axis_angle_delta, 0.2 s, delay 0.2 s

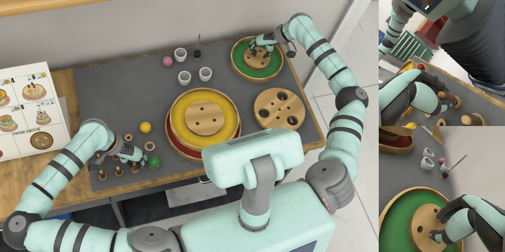R 661 -351 55, -1 -2 -100, 65 76 -3, 24, tips 12 21 105, 17 57 105, 3 58 105. L 416 194 58, 0 1 -100, 39 92 1, 11, tips 12 -29 104, 20 -54 105, 5 -51 105. Base. Camera -42 256 1226, 40 -20 -89, -36 -93 5

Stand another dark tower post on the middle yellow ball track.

right position: 0.0 0.0 0.0; gripper: 2.4; thumb: 0.0 0.0 0.0; index: -0.1 0.0 0.0; middle: 0.0 0.0 0.0
left position: 1.0 -4.4 4.3; gripper: 0.0; thumb: 0.1 -0.8 -0.2; index: -0.1 0.5 -0.1; middle: 0.0 0.3 -0.1
